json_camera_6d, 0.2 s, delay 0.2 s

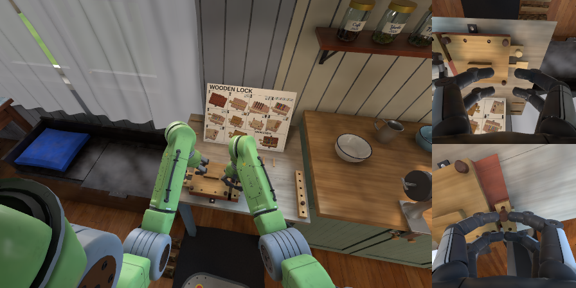R 83 170 834, -1 63 78, 90 34 -26, 11, tips 19 -14 131, 18 13 131, -18 7 128, -18 -7 129. L -95 100 802, 4 48 87, -99 -12 11, 30, tips 18 23 130, 18 -23 130, -18 -23 131, -18 23 131. Base. Camera 1648, 0 -63 -78
{"right": {"position": [0.083, 0.170, 0.834], "rotation": [0.426, -0.702, 0.571, 0.904, 0.340, -0.258], "gripper": 0.011, "thumb": [0.019, -0.014, 0.131], "index": [0.018, 0.013, 0.131], "middle": [-0.018, 0.007, 0.128], "ring": [-0.018, -0.007, 0.129]}, "left": {"position": [-0.095, 0.100, 0.802], "rotation": [-0.162, 0.866, -0.472, -0.986, -0.124, 0.110], "gripper": 0.030, "thumb": [0.018, 0.023, 0.130], "index": [0.018, -0.023, 0.130], "middle": [-0.018, -0.023, 0.131], "ring": [-0.018, 0.023, 0.131]}, "base": [0.000, 0.000, 0.000]}

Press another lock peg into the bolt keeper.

{"right": {"position": [0.082, 0.173, 0.840], "rotation": [0.424, -0.700, 0.575, 0.905, 0.356, -0.234], "gripper": 0.000, "thumb": [0.019, -0.011, 0.129], "index": [0.019, 0.009, 0.128], "middle": [-0.018, 0.008, 0.128], "ring": [-0.018, -0.008, 0.128]}, "left": {"position": [-0.095, 0.100, 0.802], "rotation": [-0.162, 0.867, -0.472, -0.986, -0.125, 0.109], "gripper": 0.031, "thumb": [0.018, 0.023, 0.130], "index": [0.018, -0.023, 0.131], "middle": [-0.018, -0.023, 0.131], "ring": [-0.018, 0.023, 0.131]}, "base": [0.000, 0.000, 0.000]}
